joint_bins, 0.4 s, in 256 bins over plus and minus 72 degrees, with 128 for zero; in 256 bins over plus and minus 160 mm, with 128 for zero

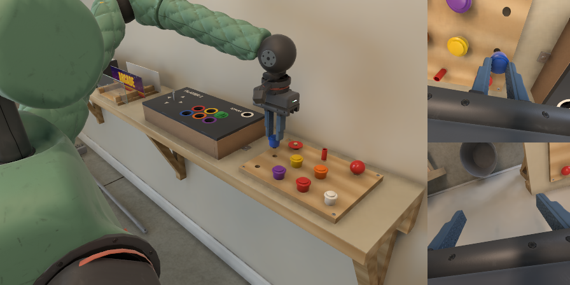R joints 138 57 -111 106 -60 103 -132, 657 -341 319, 0 0 -100, 0 100 0, 110. L joints 124 40 -115 122 111 -76 78, 622 103 83, 0 0 -100, -8 100 0, 23. Torso joints 481. Camera 60 -426 491, 50 72 -49, 80 -60 -7

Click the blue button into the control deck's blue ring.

128 128 128 128 128 128 128 255 137 143 127 132 132 119 118 33 128
